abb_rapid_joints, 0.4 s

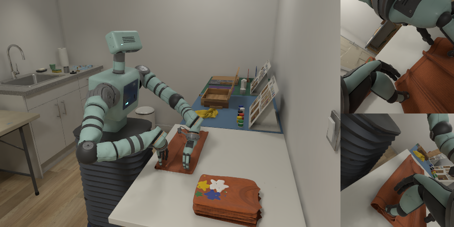R joints 23 66 -29 124 110 -76 -25, 346 -207 33, -1 0 -100, 1 100 0, 39, tips 13 14 104, 18 65 105, 3 66 105. L joints 76 -3 -56 51 93 -68 -15, 472 -211 35, 0 0 -100, 1 100 0, 40, tips 13 -13 104, 18 -65 105, 4 -66 105. Torso joints 227. Base. Camera 707 -1239 690, -27 90 -35, 96 28 -3
T_ROB_R: MoveAbsJ [23.2,65.9,-29.4,123.6,110.2,-75.9,-24.6], vmax, fine, tool0;
T_ROB_R: g_MoveTo 39.2;
T_ROB_R: Set_thumb [12.7,13.6,104.3];
T_ROB_R: Set_index [18.0,65.3,105.0];
T_ROB_R: Set_middle [3.2,65.5,105.4];
T_ROB_L: MoveAbsJ [75.9,-2.9,-56.2,51.4,92.9,-68.3,-15.3], vmax, fine, tool0;
T_ROB_L: g_MoveTo 39.5;
T_ROB_L: Set_thumb [12.6,-13.4,104.4];
T_ROB_L: Set_index [17.7,-65.4,105.5];
T_ROB_L: Set_middle [3.5,-65.7,105.3];
Set_torso [227.1];
Set_base [0.0,0.0,0.0];

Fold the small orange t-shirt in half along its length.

T_ROB_R: MoveAbsJ [22.5,65.0,-29.9,122.9,108.9,-75.5,-25.5], vmax, fine, tool0;
T_ROB_R: g_MoveTo 39.0;
T_ROB_R: Set_thumb [12.8,13.3,104.3];
T_ROB_R: Set_middle [3.3,65.4,105.0];
T_ROB_L: MoveAbsJ [76.3,-3.0,-59.0,49.5,94.6,-65.3,-17.4], vmax, fine, tool0;
T_ROB_L: g_MoveTo 39.3;
T_ROB_L: Set_thumb [12.7,-13.2,104.4];
T_ROB_L: Set_index [17.6,-65.5,105.5];
